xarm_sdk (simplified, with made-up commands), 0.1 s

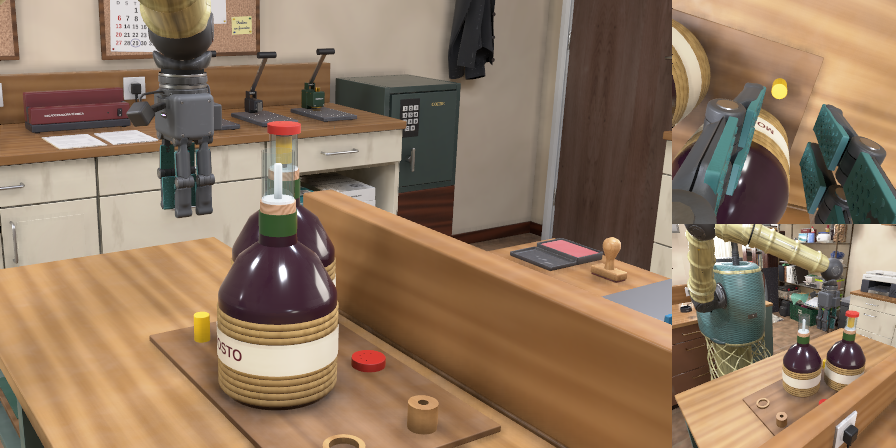R 681 85 223, 0 0 -100, 0 100 0, 38. Camera 246 -979 516, 52 81 -28, 85 -53 2
arm.set_servo_cartesian([680.9, 85.2, 222.6, 179.9, -0.1, -179.8])
arm.set_gripper_position(290)

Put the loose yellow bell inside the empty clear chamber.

arm.set_servo_cartesian([681.0, 85.1, 161.4, 179.6, 0.0, -179.8])
